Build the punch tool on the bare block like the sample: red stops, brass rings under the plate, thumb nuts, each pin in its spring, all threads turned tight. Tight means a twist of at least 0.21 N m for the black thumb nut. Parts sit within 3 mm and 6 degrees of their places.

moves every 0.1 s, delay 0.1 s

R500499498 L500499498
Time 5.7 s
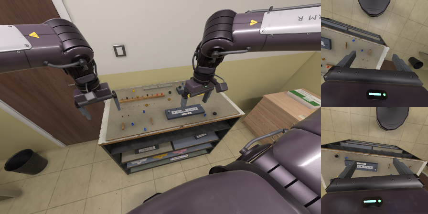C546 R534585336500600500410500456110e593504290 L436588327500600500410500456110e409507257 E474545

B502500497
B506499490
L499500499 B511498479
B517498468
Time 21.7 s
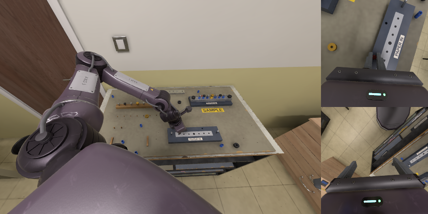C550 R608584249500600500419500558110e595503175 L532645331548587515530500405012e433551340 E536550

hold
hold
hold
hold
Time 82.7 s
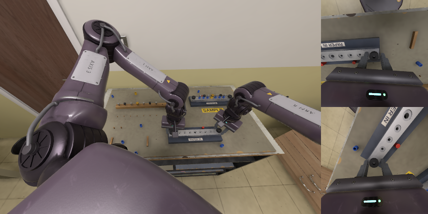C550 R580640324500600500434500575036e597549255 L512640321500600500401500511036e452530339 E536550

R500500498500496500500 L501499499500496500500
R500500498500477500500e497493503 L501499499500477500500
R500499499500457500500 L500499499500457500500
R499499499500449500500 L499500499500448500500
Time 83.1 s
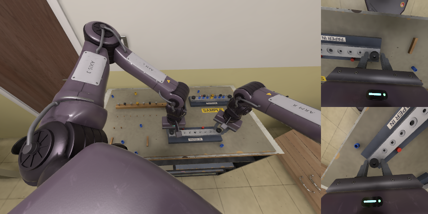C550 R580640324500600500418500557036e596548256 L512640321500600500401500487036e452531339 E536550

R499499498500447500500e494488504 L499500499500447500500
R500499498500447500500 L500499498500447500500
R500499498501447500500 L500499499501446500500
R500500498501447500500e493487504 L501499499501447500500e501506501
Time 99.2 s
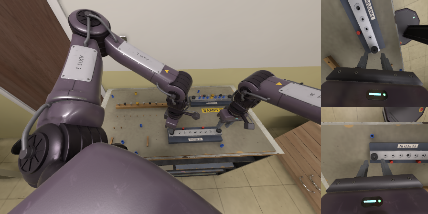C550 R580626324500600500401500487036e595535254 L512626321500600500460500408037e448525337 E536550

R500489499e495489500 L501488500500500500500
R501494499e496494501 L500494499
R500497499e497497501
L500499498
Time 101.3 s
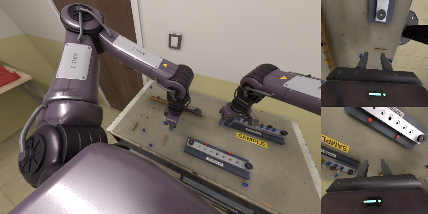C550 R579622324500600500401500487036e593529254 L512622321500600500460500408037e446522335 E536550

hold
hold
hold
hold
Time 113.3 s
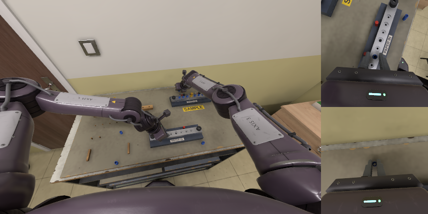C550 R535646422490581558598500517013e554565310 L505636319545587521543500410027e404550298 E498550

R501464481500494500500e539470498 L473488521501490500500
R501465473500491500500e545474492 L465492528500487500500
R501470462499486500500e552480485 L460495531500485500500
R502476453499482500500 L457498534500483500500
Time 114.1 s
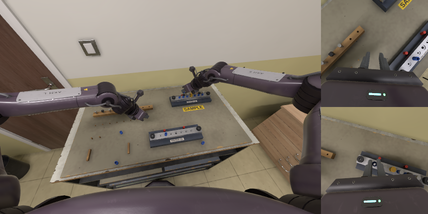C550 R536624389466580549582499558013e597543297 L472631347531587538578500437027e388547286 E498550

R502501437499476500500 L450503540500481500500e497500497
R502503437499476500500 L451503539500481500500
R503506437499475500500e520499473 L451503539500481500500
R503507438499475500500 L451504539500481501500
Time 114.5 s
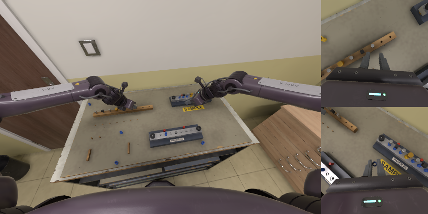C550 R538624362451581534556499583013e612543282 L449632365519587546593500462027e385547283 E498550

R503509438499476500500 L451505539501481501500
R503512439500477500500e515512475 L451506539501481500500
R503513446500479500500 L451507538500481500500
R503514456499483500500 L453509537500482501500
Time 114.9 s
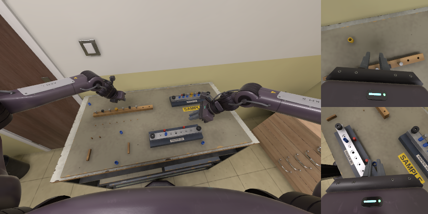C550 R539628336443581515524499597013e621545269 L427635383505587549600500491027e387549286 E498550

R502514470499488500500 L459511533501484501500
R501512482499493500500 L466511527501487500500
R501509491 L476510519500491500500
R500506496e499506503 L486509511500494500500
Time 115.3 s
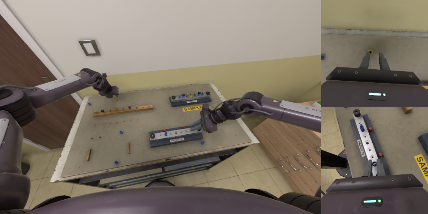C550 R540634324441581505509500600013e623548264 L410640397493587549599500514027e395554293 E498550

L494507504501497500500
L498504500
hold
hold
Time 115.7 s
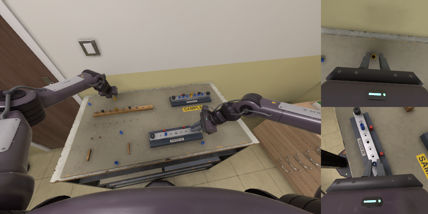C550 R540635324441581505509500600013e623549264 L407643399492587549598500517027e399556295 E498550

hold
L500499499
hold
R500500501
R499500502
R499500501
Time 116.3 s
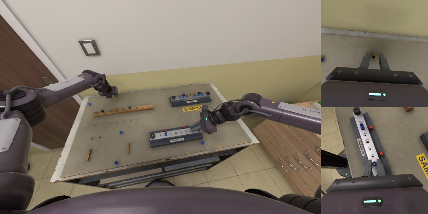C550 R540635325441581505509500600013e623549264 L407643399492587549598500517027e399557295 E498550

hold
hold
hold
R500501498 L499505498500500500505
R500503498 L498511499
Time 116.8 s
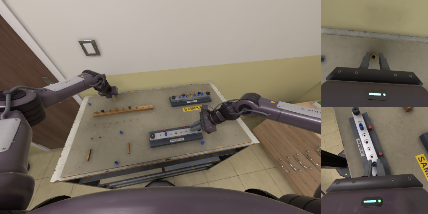C550 R540636325441581505509500600013e622549265 L407643399492587549598500517027e399557295 E498550

R500504499 L499513499
R499504499 L500510498
R499503499 L500507498
R500502499 L500503499
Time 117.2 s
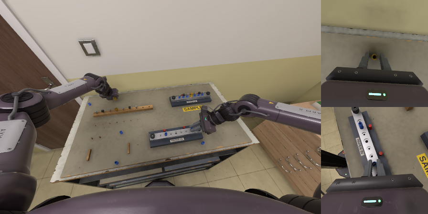C550 R540637325441581505509500600013e622550265 L406648399491587549598500517032e400559296 E498550

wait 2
L500499498
hold
R500499499500500500514 L499499498500500500468
hold
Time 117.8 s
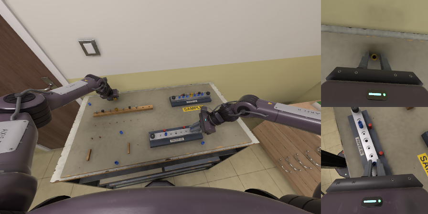C550 R540638325441581505509500600013e622550266 L407649399492587549598500517032e401560296 E498550

L500499498
hold
hold
hold
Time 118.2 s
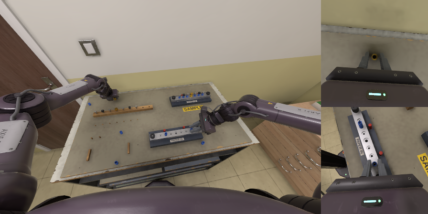C550 R540638325441581505509500600025e622550266 L407650399492587549598500517025e400560296 E498550

hold
hold
R500497498 L500497499
R500489498 L501487498
R501481497500503500500 L504476496500501500500
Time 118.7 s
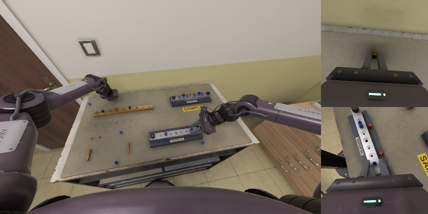C550 R540638325441581505509500600027e622550265 L406649399491587549598500517018e400560296 E498550

R507483492500514499500 L517473486500506500500e488482493
R514490487500525497500 L533476475500511500500e484482490
R518497483499531497500 L544481467500514500500e484487489
R520501483499534497500 L550485465500516500500e488491491
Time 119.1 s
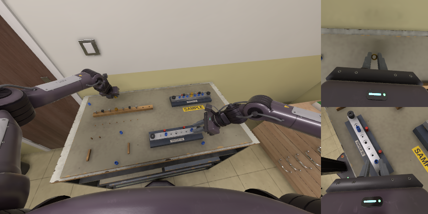C550 R543631322445582517529500596027e626550254 L415639393496587550600500508018e394552291 E498550

R520506483498535497500 L551490465500517500500e492493494
R519509484497535497500 L551493465500517500500
R517513486497531497500 L551494465499517500500
R514516488498526498500 L552494464499518500500
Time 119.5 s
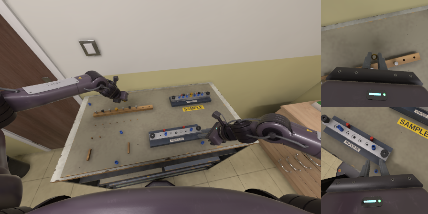C550 R552634315464585539574500567027e628554238 L437634379508587550599501483018e388549288 E498550

R510518491499517499500 L552495464500518499500
R506516494500510499500 L552495464500517499500
R503511496 L551496464500517500500e510497509
R501506498500501500500 L551497464500517500500e513496511
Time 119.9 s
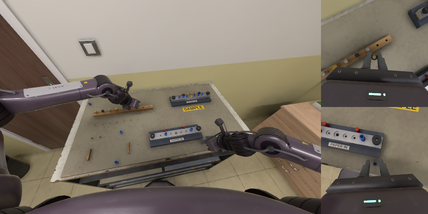C550 R556641312478586545590500543027e628554236 L461632363521587545590500457018e389548288 E498550

L551498463499517500500e516498513
L551498463499518500500e519500515
L551499463500518499500e522500516
L551500463500517499500
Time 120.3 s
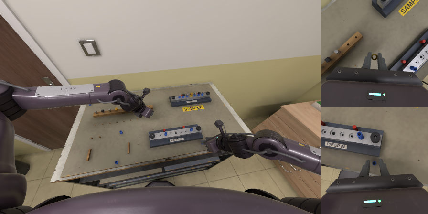C550 R557643311479586546591500542027e628554236 L484631347532587538576501435018e396547294 E498550

L551500463500517500500
L550501464500517500500
L544503467500515500500
L537504473500512499500
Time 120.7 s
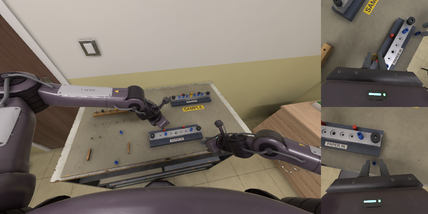C550 R557643311479586546590500543027e628554236 L507631331541587528556501417018e408547301 E498550

L525506481500509499500
L514508488500506500500
L506507494
L501505497
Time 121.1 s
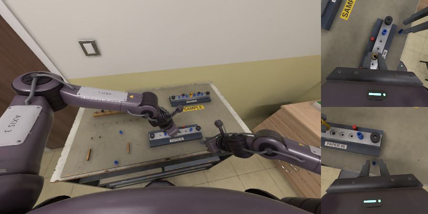C550 R556643311479586546590500543027e627554236 L519634323544587522543501410018e417550305 E498550

R499500499 L499502499
hold
hold
hold
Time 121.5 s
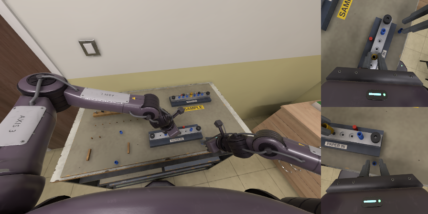C550 R556643311479586546590500543027e627554236 L520636322544587521543500410018e418551305 E498550

hold
R499499499
R498499499 L498499499
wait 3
R499505499 L499502499
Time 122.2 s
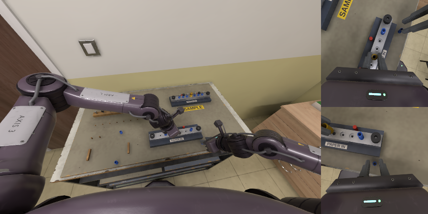C550 R556643311479586546590500543027e628554237 L520636322544587521543500410018e418551305 E498550

R499511500 L499504499
R499512500 L499504499
R499510499 L499504499
R499507498 L499503499
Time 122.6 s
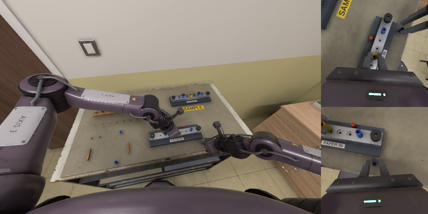C550 R556647312479586545590500543027e627554239 L520637322544587521543500410018e418551305 E498550

R499504498
L499500498
hold
hold
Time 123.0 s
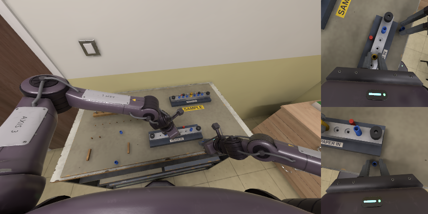C550 R556649312479586546590500543027e627554241 L520638322544587521543501410018e418552305 E498550

hold
R499499499500500500473 L499499499500500499513
hold
L499499499500500500500
hold
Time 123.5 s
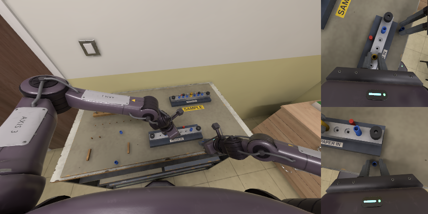C550 R556649312479586545590500543027e627554241 L520638322545587521543500410018e418552305 E498550

hold
hold
R500493499 L497494500
R499483499 L495483500
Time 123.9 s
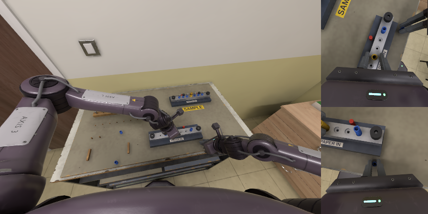C550 R556649312479586545590500543013e627554241 L520638322545587521543500410031e418552305 E498550

R493475501500493500500 L484480505500497500500e488486496
R484471504500482500500 L466485513500493500500e473486489
R475473507500473500500 L451491519500491500500
R470479509500467499500 L443495522500490500500
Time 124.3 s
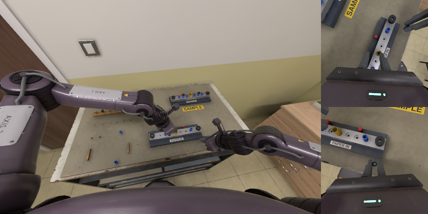C550 R553640313473586543584500554013e627554239 L512632325543587524547500412031e410547303 E498550

R469484511500465500500 L440498523500489500500
R469488510500464500500 L441499523500489500500
R470491509500464500500 L442498523500489500500
R470493509500465500500 L441499523500488500500e472499473
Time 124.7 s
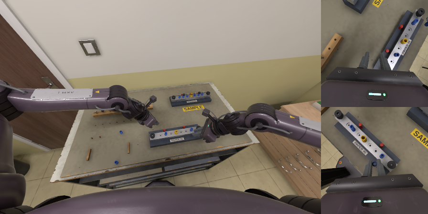C550 R540632317456587523545500589013e626551254 L487630335539587530561500421031e392546291 E498550

R471497508500467500500 L441500522500488500500e475499473
R475502507500471500500 L441500522501489500500e479502475
R481506505500478501500 L441501523500489500500e483503478
R489511502500486500500 L442502523500489500500e487502481
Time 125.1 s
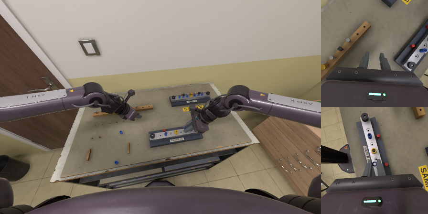C550 R528631321450587498496500600013e617548276 L461630346533587537574500433031e380546277 E498550

R495511500500493500500 L442502522500489501500e489502483
R499507499 L443501522501488501500e493502488
R501503499 L443502522501488500500
L442503523500489500500
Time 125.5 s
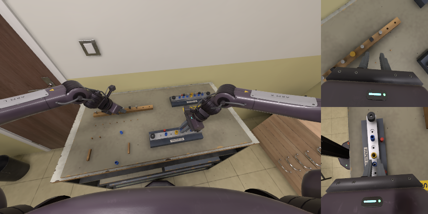C550 R525636322451586491482500598013e613548282 L435632356526587542585500447031e375547269 E498550

L442503523500489500500
L442503523500489501500
L442505522500489501500
L443505522501489500500
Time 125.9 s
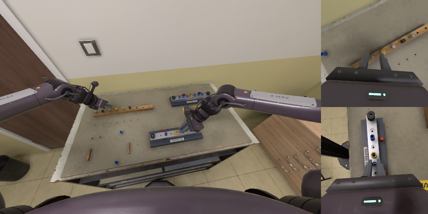C550 R525636322450586491482500598013e613548282 L408634367519587546593500462031e374549267 E498550

L444505522501488500500e508502514
L443506522500488500500e511502521
L447507521500490501500
L454509518500491501500
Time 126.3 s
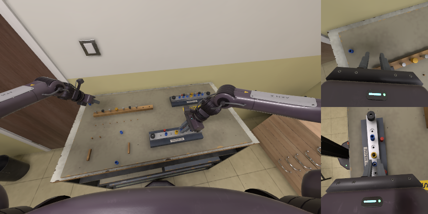C550 R525636322451586491482500598013e613548282 L382637377511587549598499479031e377550272 E498550

R501500499 L465509513501492501500
L476508508501495501500
L486507504500497500500
L495505502
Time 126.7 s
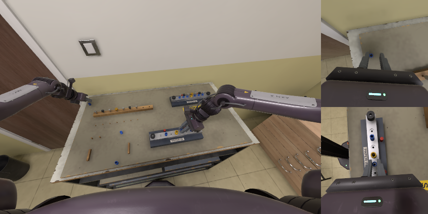C550 R525636322451586491482500598013e613548282 L365641384505587550600500490031e382554279 E498550

L500503499
hold
L501499498
hold
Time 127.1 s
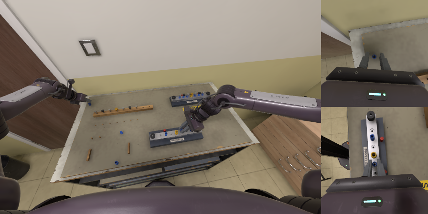C550 R525636322451586491482500598013e613548282 L364643385505587550600500491031e384556281 E498550

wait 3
R502500499 L503498498
hold
L502498498
hold
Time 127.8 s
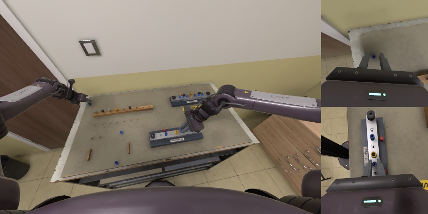C550 R525636322451586491482500598013e613548282 L364643385505587550600500491031e383556281 E498550

hold
L501499499500500500497
R501501499 L500505499
R501503498 L500511499
R501505498 L500512499
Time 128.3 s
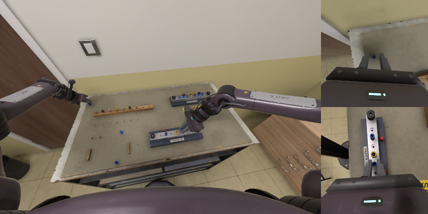C550 R525637322451586491482500598013e613549282 L364645385504587549600500491030e384556282 E498550

R501505499 L501509499
R501503499 L501506498
L501502499
hold
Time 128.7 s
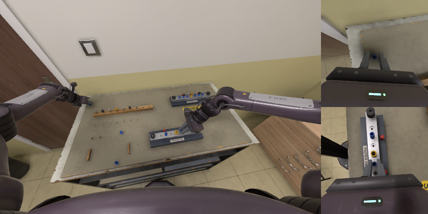C550 R525639322451586491482500598013e613549282 L364649385505587549600500491028e385559283 E498550

L501499498
L501499498
hold
L501499498500500501472
R501500499
hold
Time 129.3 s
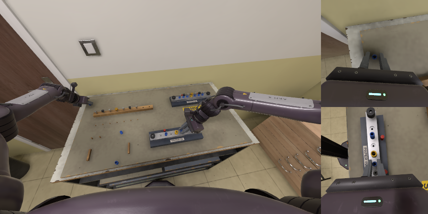C550 R525639322451586491482500598013e613549282 L364649385504587549600500491028e386559283 E498550

hold
hold
hold
L502496499
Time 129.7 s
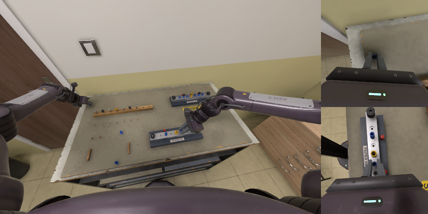C550 R525639322450586491482500598013e613549282 L364649385504587549600500491014e385559283 E498550

L502486498
L505476496
L520473488500504500500
L538476480500509499500
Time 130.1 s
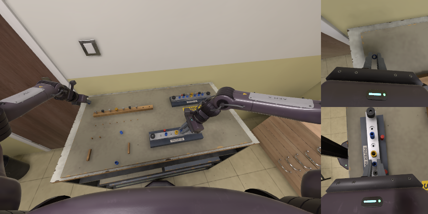C550 R525639322451586491482500598013e613549282 L365644384504587549600501491014e383556281 E498550

L549480475500511499500
L554484473500512500500
L557488471500513500500
L557490471500513500500e492494485
